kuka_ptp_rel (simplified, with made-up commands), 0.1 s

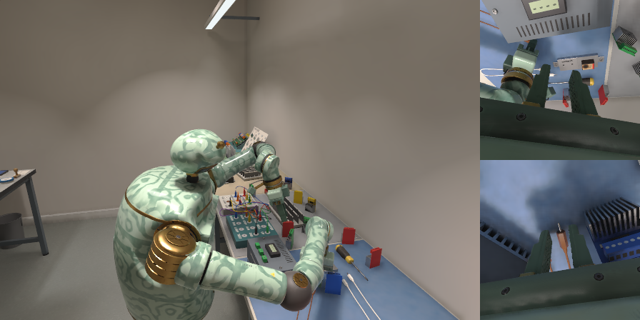R joints 80 3 -76 76 106 -119 -141, 512 32 29, -1 0 -100, 94 -34 -1, 24. L joints 119 41 -84 133 130 -112 119, 408 128 238, 31 -5 -95, 17 98 1, 27. Torso joints 251. Base. Camera 271 -814 730, -2 96 -28, 100 2 -1

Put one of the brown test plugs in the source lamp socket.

R: PTP_REL {A1 -0.61, A2 0.08, A3 -0.08, A4 -0.10, A5 -1.06, A6 0.77, A7 -0.38}
L: PTP_REL {A1 -0.03, A2 -0.06, A3 -0.02, A4 -0.08, A5 -0.02, A6 -0.01, A7 -0.02}
